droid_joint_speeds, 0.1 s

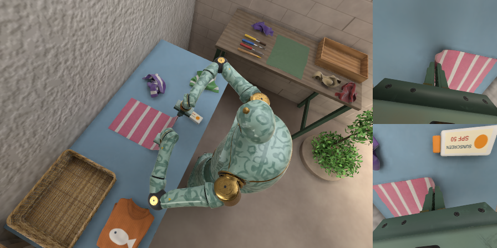R joints 100 36 -101 118 100 -94 24, 461 -124 110, 22 0 -98, -98 0 -22, 3. L joints 71 33 -68 118 103 -128 31, 463 120 113, 23 0 -97, 97 0 23, 4. Torso joints 275. Base. Camera 295 417 1148, 8 -43 -90, -90 -42 12

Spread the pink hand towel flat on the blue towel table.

[-0.18, -0.02, -0.09, 0.02, 0.00, 0.07, 0.02, 1.00, -0.21, 0.05, -0.13, 0.10, -0.06, 0.11, 0.05, 1.00, 0.000, 0.000, 0.000, 0.00]
